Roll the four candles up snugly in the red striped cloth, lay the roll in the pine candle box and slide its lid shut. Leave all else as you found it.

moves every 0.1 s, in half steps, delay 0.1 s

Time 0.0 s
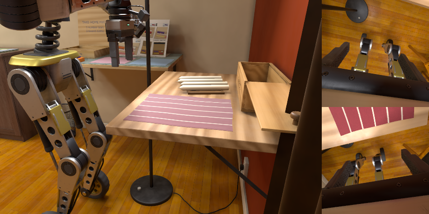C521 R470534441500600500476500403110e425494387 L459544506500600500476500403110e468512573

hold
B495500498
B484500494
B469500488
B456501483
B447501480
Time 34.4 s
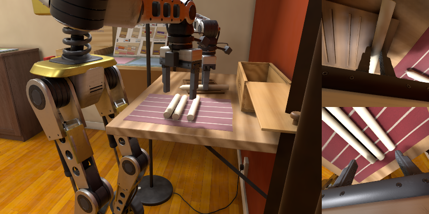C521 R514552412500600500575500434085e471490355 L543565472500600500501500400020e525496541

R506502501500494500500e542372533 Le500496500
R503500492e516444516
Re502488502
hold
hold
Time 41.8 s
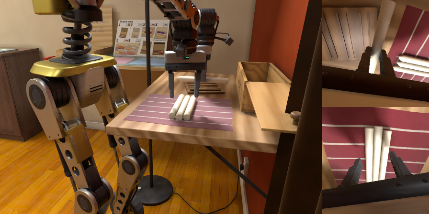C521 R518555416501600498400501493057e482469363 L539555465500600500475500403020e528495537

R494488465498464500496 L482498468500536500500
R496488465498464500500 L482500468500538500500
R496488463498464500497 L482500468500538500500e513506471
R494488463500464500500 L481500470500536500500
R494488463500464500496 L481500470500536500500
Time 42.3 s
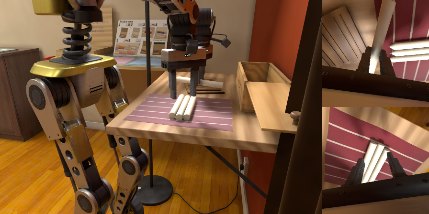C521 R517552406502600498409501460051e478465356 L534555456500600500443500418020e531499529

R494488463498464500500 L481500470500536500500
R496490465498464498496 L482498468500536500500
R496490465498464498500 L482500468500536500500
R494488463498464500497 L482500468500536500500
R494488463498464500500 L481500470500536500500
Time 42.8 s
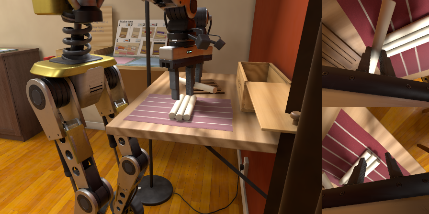C521 R515549396505600498428502431039e472461349 L529555448500600500418500442020e534502521

R494488465498464500496 L482498468500536500500
R496488465498464500500 L482498468500536500500
R496488463498464500496 L482500468500536500500
R494488463498464500500 L481500470500536500500
R494488465498464498497e476484483 L481500470500536500500
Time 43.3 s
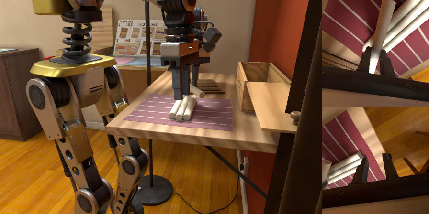C521 R514545386506600498455501411032e465458343 L524555439500600500404500473020e536503511

R494488465498464498500 L482500468500536500500
R497492473498474500500 L484498468498536500500
R500496486500488500500 L481498470500536500500
L482498468500536500500
L482500468500536500500
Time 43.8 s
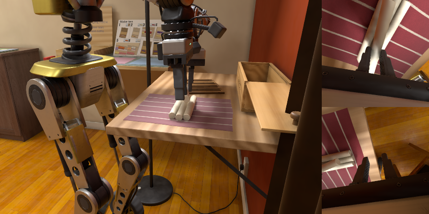C521 R513543380507600499476500403029e460456339 L520555431500600500400500504020e537504501

L487500476500528500500
L493500489
hold
hold
L500522500
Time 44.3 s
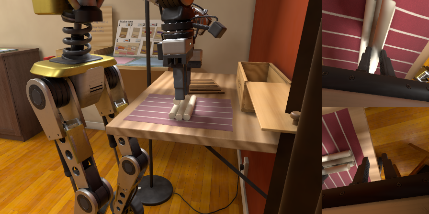C521 R513543380507600499476500403029e460456339 L517555426500600500403500524020e537504495

L498542500
L498538502
L500520500
L500508500
L500504500
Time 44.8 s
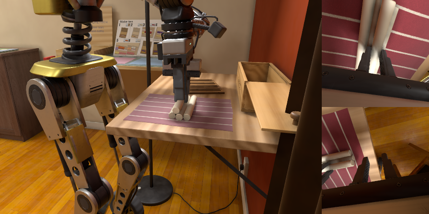C521 R513543380507600499476500403029e460456339 L517562426500600500403500524020e536506496

hold
hold
hold
L502504500500502500510
L502504500500502500506
L500502502
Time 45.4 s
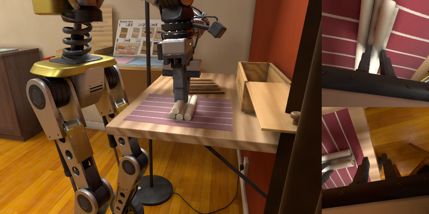C521 R513543380507600499476500403029e460456339 L517562426500600500403500524025e535506496

hold
hold
hold
L504498498500498500517
L508498497500498500535
L510498497
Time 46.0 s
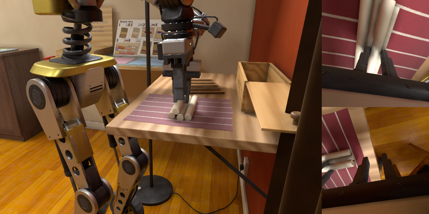C521 R513543380507600499476500403029e460456339 L517563426500600500403500524034e535506496

L510498497500502502517
L510496497
L508498497500500500500
L504510498
L502520500
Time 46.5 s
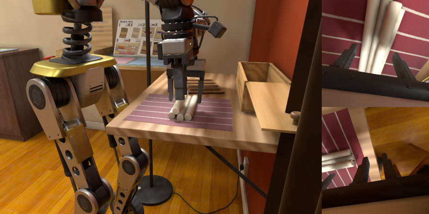C521 R513543380507600499476500403029e460456339 L520562426500600500403499524078e536506496

L500524502
L500522500
L500514500
hold
hold
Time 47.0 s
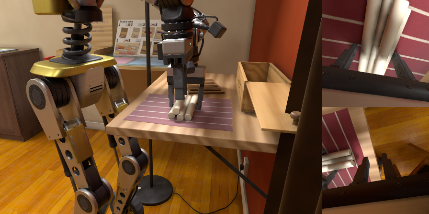C521 R513543380507600499476500403029e460456339 L520567426500600500403500524078e535507496

L500500500500500500496
hold
L498500500500500500496
hold
hold
